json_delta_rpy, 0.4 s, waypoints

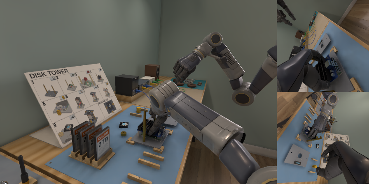R 479 -210 207, 45 -14 -88, 30 95 1, 21, tips 16 22 124, 15 72 126, 6 44 74, -10 40 66, -21 39 60. L 518 -1 51, 38 -11 -92, 0 99 -12, 67, tips 11 -8 124, 23 -89 125, 5 -90 125, -11 -43 56, -22 -42 51. Base. Camera 340 552 362, 41 -87 -27, -90 -43 2

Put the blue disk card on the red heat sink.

{"right": {"position": {"x": 2.4, "y": -0.1, "z": -0.8}, "rotation": {"roll": 0.0, "pitch": 0.2, "yaw": 0.0}, "thumb": {"thumb_x": -0.2, "thumb_y": 0.0, "thumb_z": 0.0}, "index": {"index_x": -0.1, "index_y": 0.1, "index_z": 0.0}, "middle": {"middle_x": 0.0, "middle_y": 0.1, "middle_z": 0.0}, "ring": {"ring_x": 0.0, "ring_y": -0.1, "ring_z": 0.0}, "little": {"little_x": -0.6, "little_y": -0.1, "little_z": -0.5}}, "left": {"position": {"x": 1.6, "y": -0.5, "z": -14.4}, "rotation": {"roll": 4.1, "pitch": 1.0, "yaw": -0.9}, "grip": 0.55, "thumb": {"thumb_x": 6.7, "thumb_y": -39.1, "thumb_z": -7.1}, "index": {"index_x": -1.0, "index_y": 21.0, "index_z": -1.0}, "middle": {"middle_x": 0.0, "middle_y": 20.0, "middle_z": -3.0}, "ring": {"ring_x": 0.2, "ring_y": 0.6, "ring_z": 0.2}, "little": {"little_x": 0.6, "little_y": 0.5, "little_z": 0.8}}, "base": {"forward": 0.2, "left": 0.0, "turn_left": 0.0}}
